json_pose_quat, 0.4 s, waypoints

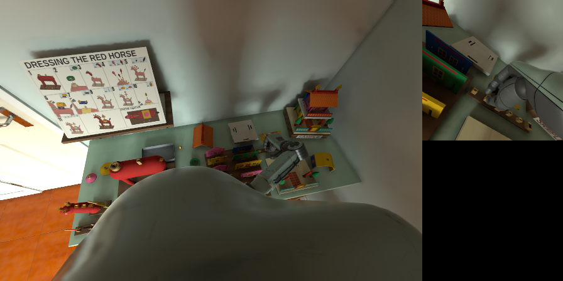R 400 -495 37, 6 -1 -100, 99 -14 7, 0, tips 20 46 149, 31 65 150, 9 65 150, -13 48 79. Base. Head -19 60. Camera 92 -22 910, 47 -16 -87, -33 -95 0
{"arm": {"position": [0.400, -0.495, 0.037], "rotation": [0.027, 0.753, 0.657, 0.020], "gripper": 0.000, "thumb": [0.020, 0.046, 0.149], "index": [0.031, 0.065, 0.150], "middle": [0.009, 0.065, 0.150], "ring": [-0.013, 0.048, 0.079]}, "base": [0.000, 0.000, 0.000], "head": [-0.333, 1.054]}

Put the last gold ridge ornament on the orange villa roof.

{"arm": {"position": [0.403, -0.489, 0.071], "thumb": [0.020, 0.056, 0.145], "index": [0.030, 0.061, 0.149], "middle": [0.008, 0.061, 0.147], "ring": [-0.013, 0.048, 0.073]}}
